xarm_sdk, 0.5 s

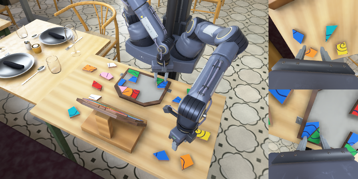R 283 98 33, 0 0 -100, 54 -84 1, 45. L 626 336 72, 0 -1 -100, -94 35 -1, 50. Base. Camera 1048 374 789, -60 -35 -72, -50 87 -1
right.set_servo_cartesian([283.5, 98.1, 32.5, 179.6, 0.0, 32.4])
right.set_gripper_position(347)
left.set_servo_cartesian([625.6, 335.6, 72.2, -179.6, -0.3, -110.7])
left.set_gripper_position(389)
base.move(0.0, 0.0, 0.0)

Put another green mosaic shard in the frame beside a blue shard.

right.set_servo_cartesian([284.0, 97.5, 32.9, 180.1, 0.0, 32.4])
right.set_gripper_position(501)
left.set_servo_cartesian([624.9, 335.5, 72.0, -179.6, -0.3, -110.6])
left.set_gripper_position(458)
base.move(-0.2, -0.1, 0.0)
